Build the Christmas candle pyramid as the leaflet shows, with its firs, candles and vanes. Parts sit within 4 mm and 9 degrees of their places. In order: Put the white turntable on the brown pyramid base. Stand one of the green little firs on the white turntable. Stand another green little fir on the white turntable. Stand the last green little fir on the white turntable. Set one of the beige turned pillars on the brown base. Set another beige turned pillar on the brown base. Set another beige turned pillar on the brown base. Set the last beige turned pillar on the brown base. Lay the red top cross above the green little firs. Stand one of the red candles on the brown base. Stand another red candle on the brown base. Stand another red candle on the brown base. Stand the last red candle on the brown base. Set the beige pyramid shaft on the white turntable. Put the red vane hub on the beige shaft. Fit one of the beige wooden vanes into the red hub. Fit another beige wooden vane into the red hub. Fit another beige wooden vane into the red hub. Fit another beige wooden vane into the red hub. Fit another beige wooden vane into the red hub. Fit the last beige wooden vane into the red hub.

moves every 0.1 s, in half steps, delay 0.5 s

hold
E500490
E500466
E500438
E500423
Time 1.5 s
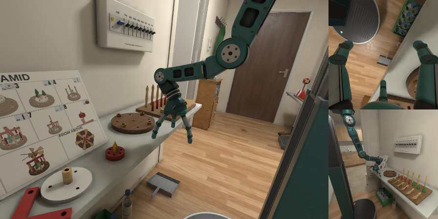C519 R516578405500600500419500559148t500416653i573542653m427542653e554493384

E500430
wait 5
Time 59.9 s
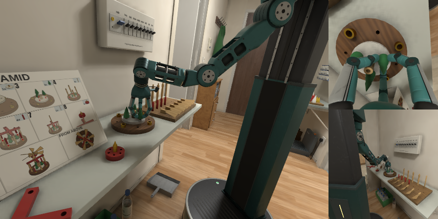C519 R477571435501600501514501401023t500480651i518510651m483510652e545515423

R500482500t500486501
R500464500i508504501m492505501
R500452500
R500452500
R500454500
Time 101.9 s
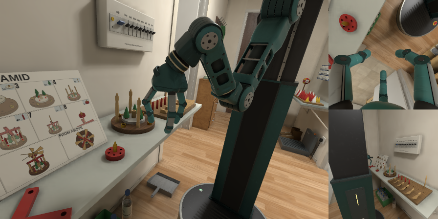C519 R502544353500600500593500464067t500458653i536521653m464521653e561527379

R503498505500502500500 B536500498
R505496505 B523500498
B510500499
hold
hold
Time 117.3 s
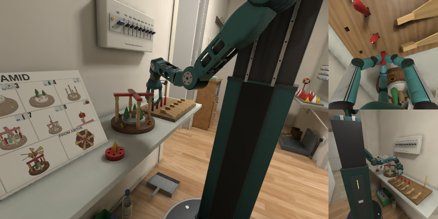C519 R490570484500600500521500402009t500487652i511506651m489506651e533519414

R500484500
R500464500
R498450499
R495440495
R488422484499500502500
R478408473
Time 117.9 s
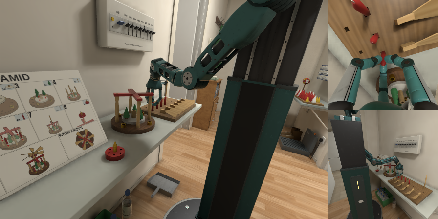C519 R490570484500600500521500402008t500488651i510506651m490506651e533519414

R468408458499500502500
R456416447501500502500
R449426436501500502500
R444434431501502502500
R439442427501502504500
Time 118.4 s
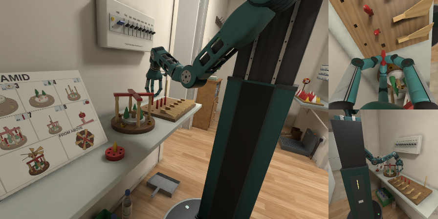C519 R488554482499600501521501402008t500488651i510506651m490506651e531517415

R437450427501502504500
R441468434i480488484m520489485
R445484444499502502500t500514491i481489485m519489486
R450502453t500495504i505503504m495503504
R450514462t500499501i499499500m501500500
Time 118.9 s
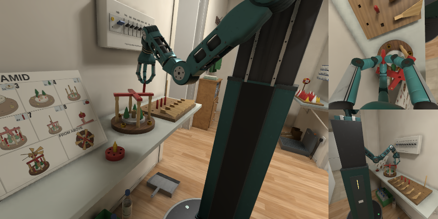C519 R475533466496600503520503402008t500488651i511506651m490506651e523514412

R448532469499502498500t500507496i489494493m511494493
R446546477497504495500t500499500i500500501m499500500
R452562487496504493500t500499501i500500501m500500501
R457568497496504493500m499500501
R473564501497504495500t500502499i497498498m503498499
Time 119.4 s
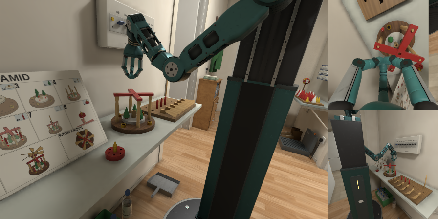C519 R460528451494600503519504402000t500491650i507504650m493504650e513511405

R487550503t500498501i503502501m498501502
R498528501
R500510500
Ri501501501
hold
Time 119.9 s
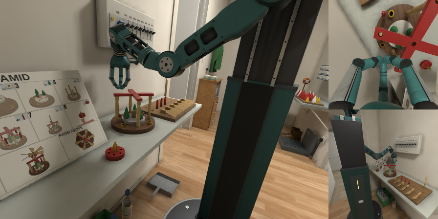C519 R448543447500600500516500401002t500490651i507504651m492504651e507507401

R506492502501504502500t500495500i504503500m495503500
R520476503503512505500t500489500i509505500m490506500
R535462508504520509500t500487500i511506500m488507500
R545456516503528511500
R552462529502534509500
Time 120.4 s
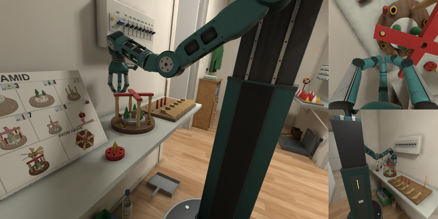C519 R447548447500600500515500401006t500488652i510506652m491505652e507507401

R559474541500540508500
R563490552498544506500
R565510559496548505500
R559526557495548503500
R546540546494544498500
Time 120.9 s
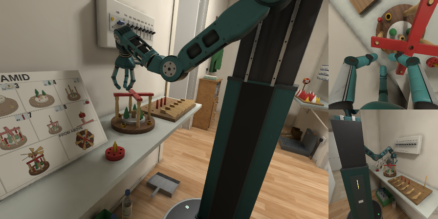C519 R454540450493600503499503400032t500475652i520512652m479512652e510510401

R527548530493538494500
R509552513494532492500
R494550500494526490500
R487544488497520489500
R485532486496514491500
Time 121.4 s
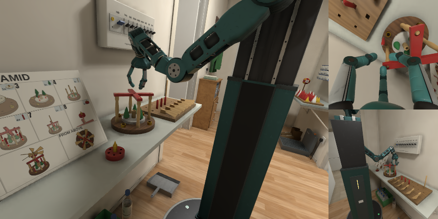C519 R470541464490599504459500409034t500474652i522512652m478513652e516512408

R492516490
R499504498
hold
R500500500
hold
